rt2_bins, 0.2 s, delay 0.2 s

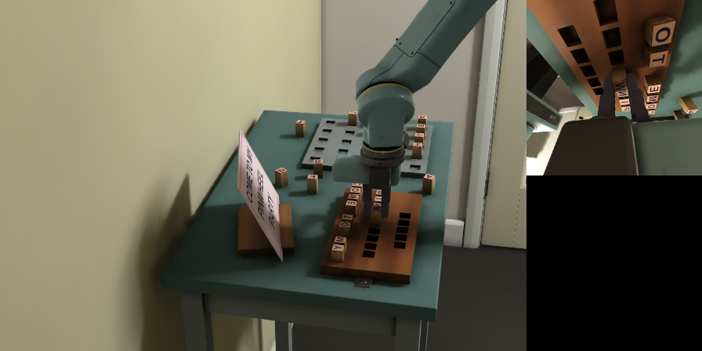R 523 193 866, -1 0 -100, 100 1 -1, 16. Camera 405 1307 1516, 24 -85 -47, -97 -25 -4

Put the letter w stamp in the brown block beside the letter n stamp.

0 127 128 130 128 128 128 233
